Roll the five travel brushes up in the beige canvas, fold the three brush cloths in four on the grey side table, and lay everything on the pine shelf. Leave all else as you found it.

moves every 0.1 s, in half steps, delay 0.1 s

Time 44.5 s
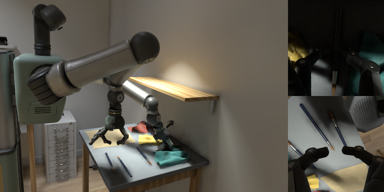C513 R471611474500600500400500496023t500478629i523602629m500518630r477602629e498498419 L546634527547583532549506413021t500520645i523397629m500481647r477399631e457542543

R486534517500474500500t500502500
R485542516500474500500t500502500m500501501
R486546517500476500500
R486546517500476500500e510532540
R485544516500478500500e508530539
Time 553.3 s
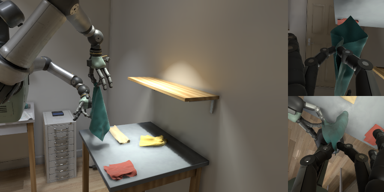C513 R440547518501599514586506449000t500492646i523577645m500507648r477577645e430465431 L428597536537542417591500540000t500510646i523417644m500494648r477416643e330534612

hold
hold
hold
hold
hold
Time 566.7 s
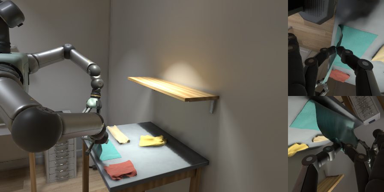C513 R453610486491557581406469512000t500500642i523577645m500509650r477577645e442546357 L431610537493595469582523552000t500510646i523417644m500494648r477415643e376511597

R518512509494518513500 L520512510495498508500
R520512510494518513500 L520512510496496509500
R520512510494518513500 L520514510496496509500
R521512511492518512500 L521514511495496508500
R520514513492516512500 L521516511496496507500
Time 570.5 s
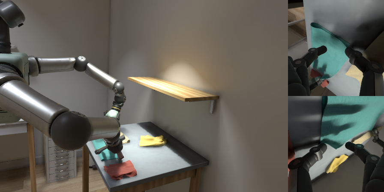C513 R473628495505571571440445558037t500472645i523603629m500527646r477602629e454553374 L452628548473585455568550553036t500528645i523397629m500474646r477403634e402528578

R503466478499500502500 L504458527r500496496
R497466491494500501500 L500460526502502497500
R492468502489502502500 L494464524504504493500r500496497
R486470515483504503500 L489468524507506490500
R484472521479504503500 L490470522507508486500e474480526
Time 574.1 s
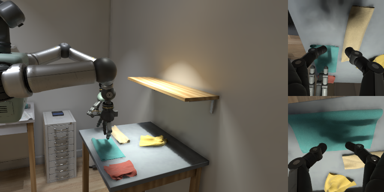C513 R456616517498600502457497590037t500472645i523603629m500526646r477603629e461521446 L444606571509598481591500541036t500528645i523397629m500474646r477398629e368510601

R498538499e498510511
R498546499501502498500
R498546499
R499538497
R498530496
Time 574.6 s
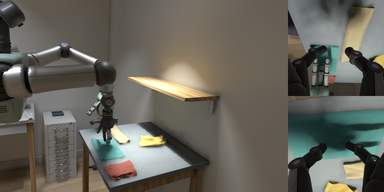C513 R456628518499600502458497591037t500472645i523603629m500526646r477603629e461525449 L444606571509598481591500541036t500528645i523397629m500474646r477398629e368510601

R497520498
hold
R499502497
hold
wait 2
R499500497
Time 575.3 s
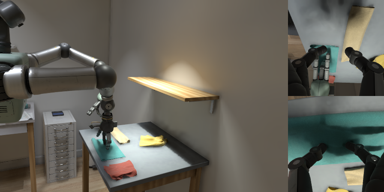C513 R456632518499600503458497591037t500472645i523603629m500526646r477603629e461528449 L444606571509598481591500541036t500528645i523397629m500474646r477398629e368510601

R499502497
R498506499
R498506499
R498504496
R498504496
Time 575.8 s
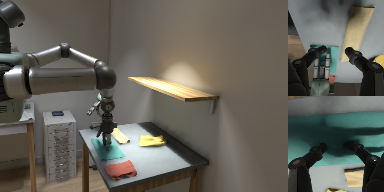C513 R456633518499600503458497591037t500472645i523603629m500526646r477603629e461529450 L444606571509598481591500541036t500528645i523397629m500474646r477398629e368510601

R499506497
R498506499
hold
hold
hold
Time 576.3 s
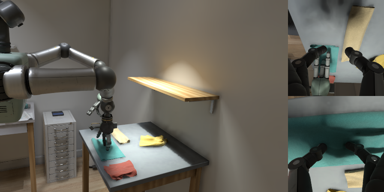C513 R456634518499600502458498591036t500472645i523603629m500526646r477603629e461530450 L444606571509598481591500541036t500528645i523397629m500474646r477398629e368510601

Rt500503500m500497500
Rt500504500m500496500
Rm500496500
Rt500504500m500496500
Rt500504500m500496500
R498502496t500504500m500496500
Rt500504500m500496500
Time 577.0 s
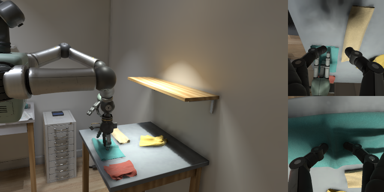C513 R456634518499600502458498591029t500475645i523603629m500522646r477603629e461530450 L444606571509598481591500541036t500528645i523397629m500474646r477398629e368510601

R498504499t500504500m500496500
Rm500496500
Rt500504500m500496500
Rm500495500
R498504496
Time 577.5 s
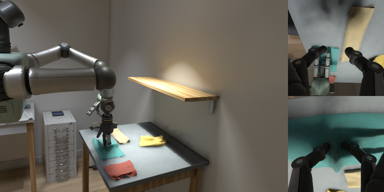C513 R456634518499600502458497591020t500480644i523603629m500518646r477603629e461530450 L444606571509598481591500541036t500528645i523397629m500474646r477398629e368510601

Rt500504501m500495500
Rm500495500
Rm500494500
Rt500499500m500494500
Rm500494500
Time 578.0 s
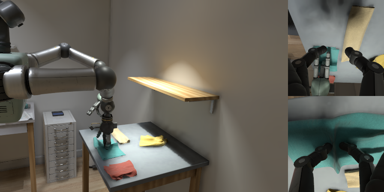C513 R456633518499600503458497591011t500484645i523603629m500513647r477603629e461530450 L444606571509598481591500541036t500528645i523397629m500474646r477398629e368510601

Rm500494500
R498502496m500495500
Rm500495500
R499504497m500495500
Rm500495500
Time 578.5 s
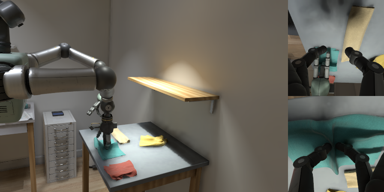C513 R456633518499600503458497590006t500482645i523603629m500506647r477603629e461530450 L444606571509598481591500541036t500528645i523397629m500474646r477398629e368510601

R499504494t500505498i500499501m500492496r500499501
Rt500516494i500497503m500479487r500495504
Rt500524489i500494505m500468477r500494505
Rt500525488i500492506m500467475r500494505
R498504499i500493505r500494505
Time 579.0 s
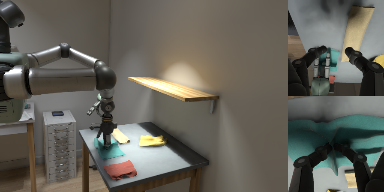C513 R456634518499600503458497591000t500484644i523600631m500501645r477599632e461530450 L444606571509598481591500541036t500528645i523397629m500474646r477398629e368510601

Ri500494505r500494505
Ri500493504r500493505
Ri500493504r500493504
Ri500496503r500493504
Rr500493504
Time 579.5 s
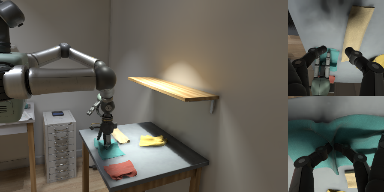C513 R456634518499600502458497591000t500485644i523589640m500501645r477590639e461530450 L444606571509598481591500541036t500528645i523397629m500474646r477398629e368510601

Rr500493504
Rr500493504
hold
hold
Rr500498501
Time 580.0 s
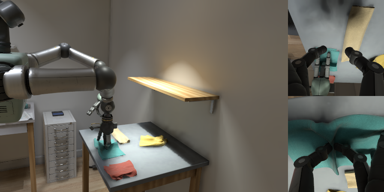C513 R456634518499600502458497591000t500485644i523589640m500501645r477581644e461530450 L444606571509598481591500541036t500528645i523397629m500474646r477398629e368510601

hold
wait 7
R498494499
R497488498
R498480496
R498472496
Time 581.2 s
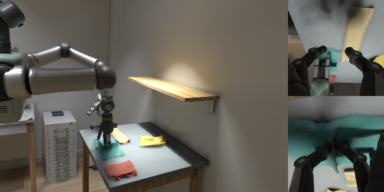C513 R456632518499600503458497591000t500485644i523589640m500501645r477579645e461529450 L444606571509598481591500541036t500528645i523397629m500474646r477398629e368510601

R499468497
R498466499
R498470499
R499474497
R499480497
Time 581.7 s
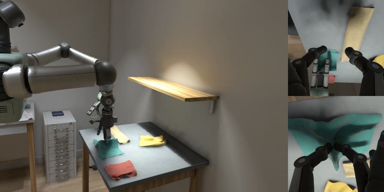C513 R456624518499600503458497590000t500485644i523589640m500501645r477579645e461525448 L444606571509598481591500541036t500528645i523397629m500474646r477398629e368510601

R499484497
hold
hold
hold
R499484497
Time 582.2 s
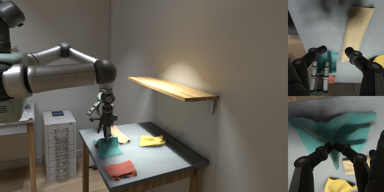C513 R456622518499600503458497591000t500485644i523589640m500501645r477579645e461523448 L444606571509598481591500541036t500528645i523397629m500474646r477398629e368510601

R499466497498500499500
R501450498497498498500
R503446499e487454508
R506444499498498499500e484442506
R507450497e486454503
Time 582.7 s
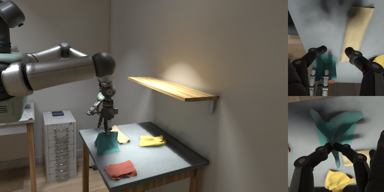C513 R457611518500600501457499590000t500485644i523589640m500501645r477579645e460516448 L444606571509598481591500541036t500528645i523397629m500474646r477398629e368510601

R508460495
R510472495
R518478495
R525482490502500501500
R536486485505500503500
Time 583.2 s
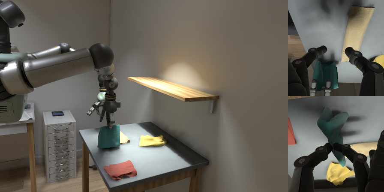C513 R460603517500600501456499590000t500485644i523589640m500501645r477579645e458508447 L444606571509598481591500541036t500528645i523397629m500474646r477398629e368510601

R545488482507500504500
R552490479508500503500
R555492478509500504500
R555492478509500504500
R550494478509500504500
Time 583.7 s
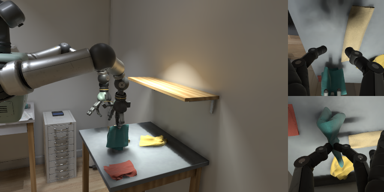C513 R474600513496600508456491589000t500485644i523589640m500501646r477579645e461509438 L444606571509598481591500541036t500528645i523397629m500474646r477398629e368510601

R544498484511500505500
R540500486513500506500
R538500489513500506500
R537500491514500507500
R534500491514500507500
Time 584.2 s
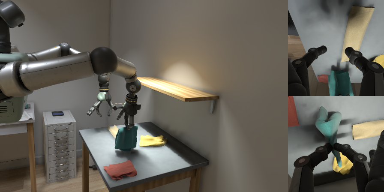C513 R486600510491598519457479588000t500485644i523589640m500501646r477579645e463512430 L444606571509598481591500541036t500528645i523397629m500474646r477398629e368510601

R536502492517500506500
R533502493519500508500
R531504489519502508500
R525504488519500508500
R523506484518500509500
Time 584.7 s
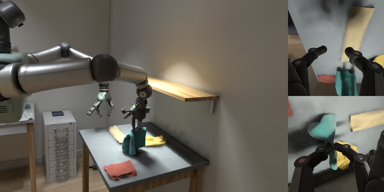C513 R495601508484593534459462583000t500485644i523589640m500502646r477579645e465517422 L444606571509598481591500541036t500528645i523397629m500474646r477398629e368510601

R520506480518500509500
R517510478518500509500 L498498499
R514518471519502508500
R514522468519502508500
R515528467518500509500
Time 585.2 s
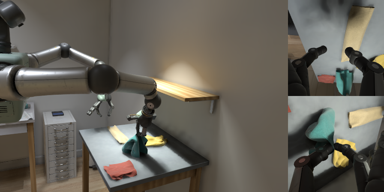C513 R500604503476584549463445575000t500485644i523589640m500502646r477579645e467525412 L444606571509598481591500541036t500528645i523397629m500474646r477398629e368510601

R515532467516500508500
R514532468513500506500
R515528467511500505500
R513528465508500503500
R514528464506500502500
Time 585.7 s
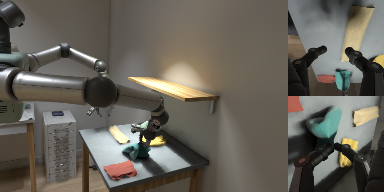C513 R505612494471575559467434567000t500485644i523589640m500502646r477579645e466533405 L444606571509598481591500541036t500528645i523397629m500474646r477398629e368510601

R517528463505500503500
R517528463505500503500
R516526465
R514526464502500501500
R514528464502500501500
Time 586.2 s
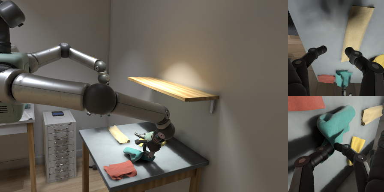C513 R510620485469572562468430564000t500485644i523589640m500502646r477579645e466538403 L444606571509598481591500541036t500528645i523397629m500474646r477398629e368510601

R514526464503500499500
R514524464
R515522462
R515518467502500501500
R511514472
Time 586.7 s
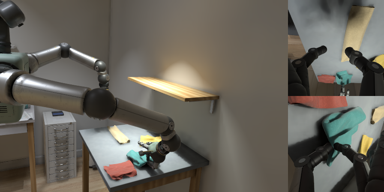C513 R515627475469571564469429563000t500485644i523589640m500502646r477579645e466542404 L444606571509598481591500541036t500528645i523397629m500474646r477398629e368510601

R509510475
R505506482
R501502491
R498498496
hold
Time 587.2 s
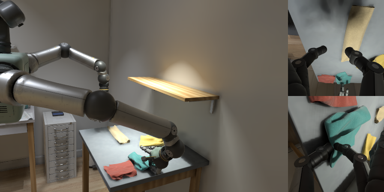C513 R517630470469570564469429563000t500485644i523589640m500502646r477579645e466545406 L444606571509598481591500541036t500528645i523397629m500474646r477398629e368510601

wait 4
R496498502
hold
hold
hold
R492482505499494497500 L498498499498500499500t500498500m500501500
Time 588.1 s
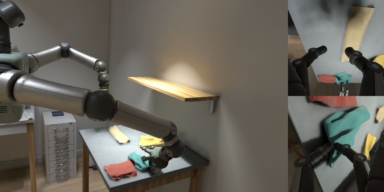C513 R517630471469570564469429563000t500485644i523589640m500502646r477579645e466545406 L444606571509598481591500541036t500528645i523397629m500474646r477398629e368510601

R489466510498488492500 L499496497496500499500t500495500m500505500
R487450516498484489500 L499496494494500498500
R485440519497480486500 L500496493493500496500t500495500m500505500
R484434521497478486500 L500496493493500496500t500496499i500501501m500505499
R485436519497478486500 L502496494492500497500t500490497i500503503m500515495r500504504
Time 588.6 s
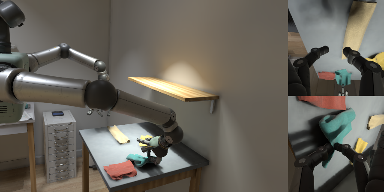C513 R514619474467574558454434559000t500485644i523589640m500502646r477579645e466536405 L444606570510597476591500541026t500523645i523397629m500479646r477398629e367511602

R486434517497476486500 L504496491491500496500t500498500i500501500m500502500r500500499
R487434516499476487500 L502494489490500493500t500501501i500500499m500498501r500499499
R488432514499476487500 L502494489490500493500i500498498
R488432514498476484500e493440522 L502494489489500495500m500496501
R487434516498478484500 L503494488487500494500
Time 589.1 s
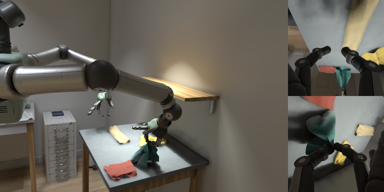C513 R511601478466580549434442548000t500485644i523589640m500502646r477579645e466521408 L446605567514594468591500541021t500521645i523398629m500482646r477397629e364513604

R488438514497478486500 L503494488487500494500
R488442514497478486500e493466536 L503494488489500495500
R488444514497478486500e491466535 L503494488489500495500
R485450516497476486500e491466532 L503496488487500494500
R480456516497478486500e490470529 L503494488487500494500
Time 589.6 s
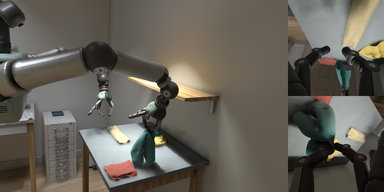C513 R509586482468586540418454534000t500486644i523589640m500502646r477579645e463508413 L447603564519589458591501541023t500521645i523397629m500481646r477397629e361516606

R478456519497478486500 L503494488487500494500
R475458520497476486500 L503494485487500494500
R472462520497476486500e489476524 L503494485486500493500
R470464521499478487500 L504494486486500493500
R467466521499478487500 L504496486487500494500
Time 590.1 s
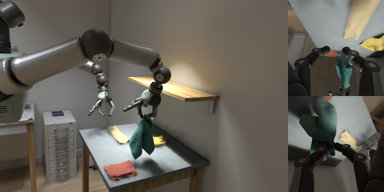C513 R503575488472591532407466516000t500486644i523589640m500502646r477579645e459498418 L449602560523581447591501541023t500521645i523397629m500481646r477397629e358520607

R465468520497476486500 L504494486487500494500
R464470519497476486500 L504494486486500493500
R462472521498478484500 L503494485486500493500
R461478523500478486500 L504494486487500494500
R461482520499478487500 L504494486487500494500
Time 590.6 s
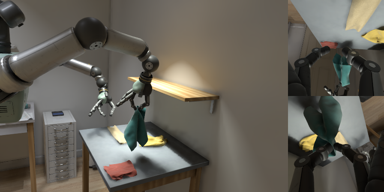C513 R493568494479595524402479496000t500486644i523589640m500502646r477579645e455490419 L450601557528572437591500541023t500521645i523397629m500481646r477397629e355525609

R461484520497478486500 L504496486487500494500
R459488519497478486500 L502496487489500495500
R455488518497476486500 L503494488489500495500
R452490519499476487500 L503494488489500495500
R456490516499480487500 L503496488490500493500
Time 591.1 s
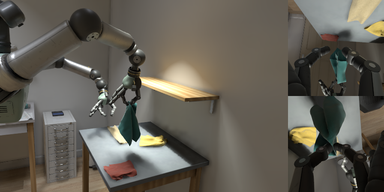C513 R483564499487598518404492475000t500486644i523589640m500502646r477579645e451484421 L452600553531563429591501540023t500521645i523397629m500481646r477397629e354529610

R461494513498484489500 L503496488492500495500
R469496511499486490500 L502496489492500497500
R478498505502490494500 L500496493
R487498501501494498500 L501498496498498499500
R495498497500498500500
